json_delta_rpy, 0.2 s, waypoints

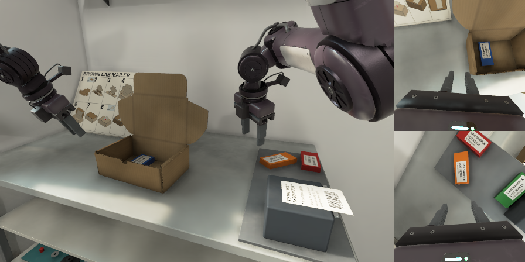R 487 -336 905, 29 -10 -95, -82 -53 -20, 57. L 431 167 915, 44 -23 -87, -47 -89 0, 26. Base. Camera -115 -252 1123, 94 12 -33, 13 -99 0

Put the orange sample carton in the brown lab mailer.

{"right": {"position": {"x": 27.2, "y": -38.3, "z": -11.2}, "rotation": {"roll": -3.6, "pitch": 4.4, "yaw": -1.4}, "grip": 0.58}, "left": {"position": {"x": -0.7, "y": 0.6, "z": 0.0}, "rotation": {"roll": 0.0, "pitch": -0.1, "yaw": 0.0}}, "base": {"forward": 0.0, "left": 0.1, "turn_left": 0.0}}
